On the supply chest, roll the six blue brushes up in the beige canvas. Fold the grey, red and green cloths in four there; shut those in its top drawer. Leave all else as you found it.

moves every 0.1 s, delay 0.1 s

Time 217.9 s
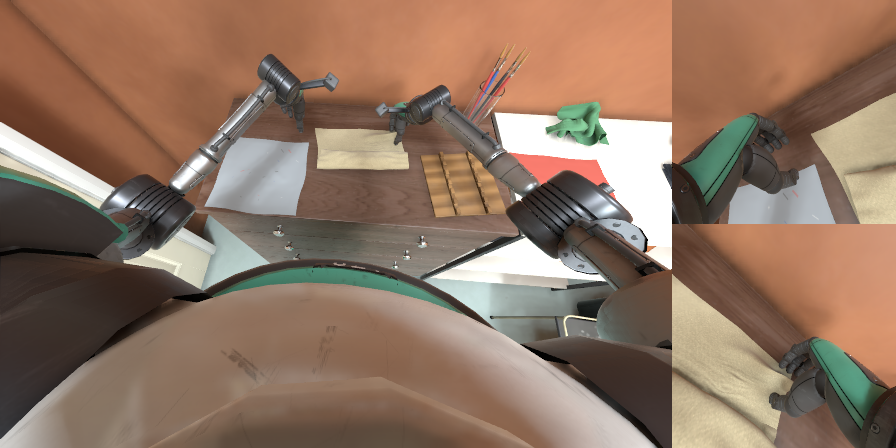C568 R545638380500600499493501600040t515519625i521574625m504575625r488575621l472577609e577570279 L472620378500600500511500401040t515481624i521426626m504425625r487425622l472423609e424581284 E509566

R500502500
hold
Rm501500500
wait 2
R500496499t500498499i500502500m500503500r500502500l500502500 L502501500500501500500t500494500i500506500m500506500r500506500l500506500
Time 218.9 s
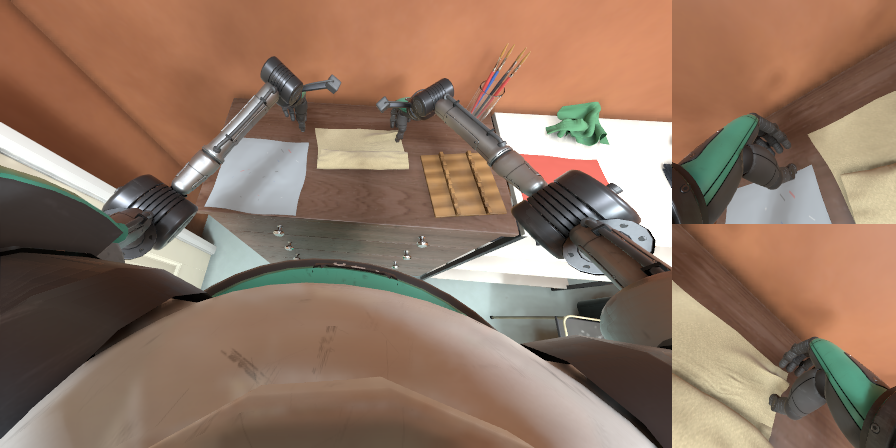C568 R545633379500600499493501600044t515517624i521576625m504577625r488577621l472579609e579569278 L473621378500600500510500401026t515473624i521433626m504432626r487434622l472432609e425581284 E509566

R501490499500494500500 L508503499500501500500i500505500m500505500
R502493499500492500500 L509503499500501500500t500499501m500504500r500501500
R503495498500491500500 L510502499500501500500t500497499i500502499
R504495497500490501500 L510502499500501500500t500499500i500501500
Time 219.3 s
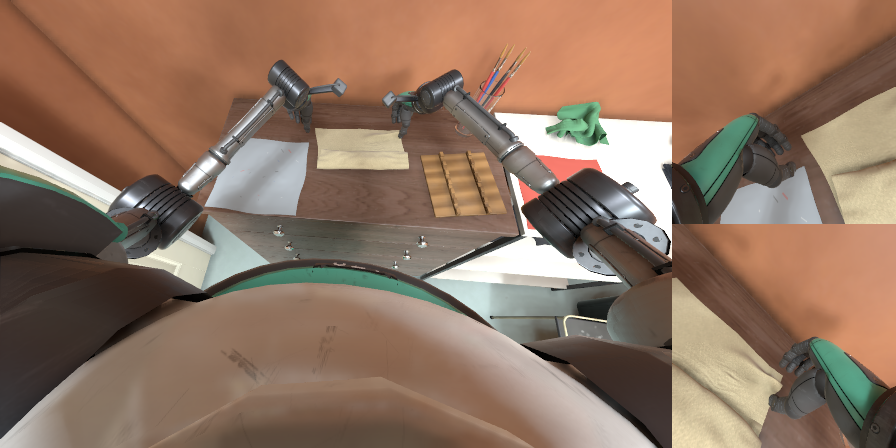C568 R545629379500600499484501599044t515517624i521576625m504576625r488577621l472579609e581568278 L477623378500600500508500400017t515470624i521438625m504437625r487437621l472435609e427582285 E509566

R506496496500490501500 L510501499500501500500i500499500
R508496495500490500500 L511501499499501499500i500499500e504498504
R508496495500490500500 L511502499499501499500
R508497495501490500500 L510502498500501500500
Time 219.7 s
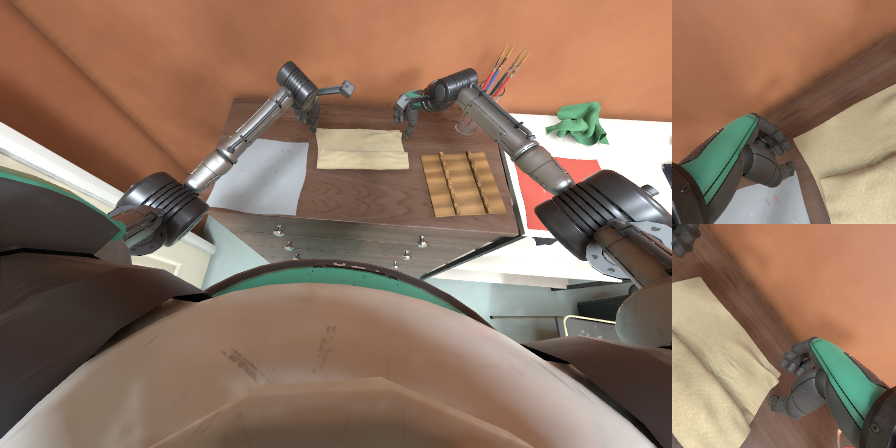C568 R548627377500600499469501595044t515517624i521576625m504576625r488577621l472579609e585567277 L482623377500600499507499400017t515469624i521438625m504437625r487437621l472435609e429581286 E509566

R508497494501490500500 L510501498500501500500
R509498493500491500500 L511501498499501500500
R508498494499491500500 L512501498
R508499494500490500500 L512501499500501500500
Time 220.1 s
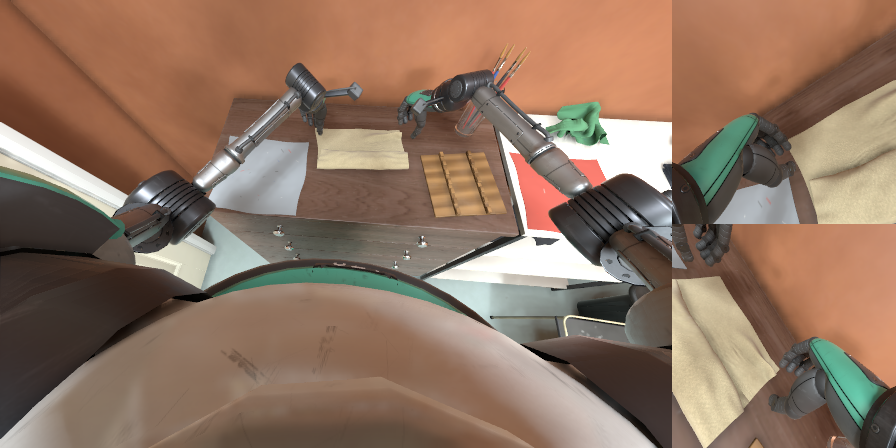C568 R552626375500600500455500589044t515517624i521576625m504576625r488577621l472579609e589567275 L486624376500600498505498400017t515469624i521438625m504437625r487437621l472435609e432581287 E509566

R508498495500490500500 L511502499500501500500
R507499495500490500500 L512502498499501500500
R506498495500491500500 L512502498499501500500
R505499495500491500500 L513502498500502500500
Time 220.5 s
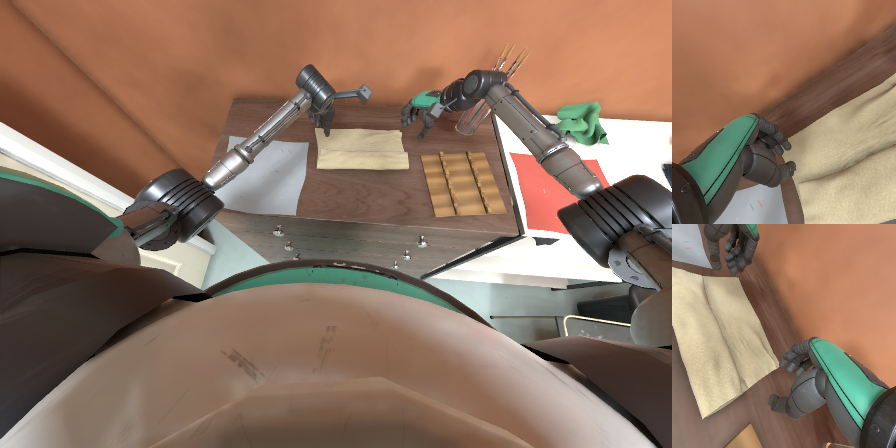C568 R555626373500600500442500581044t515517624i521576625m504576625r488577621l472579609e591566274 L491625376500600497504497400017t515469624i521438625m504437625r487437621l472435609e435581288 E509566

R505499495500490500500 L513502498
R505499496500490500500 L513502498499501500500
R504499496500490500500 L514503497499501500500
R503500496499490500500 L515503497
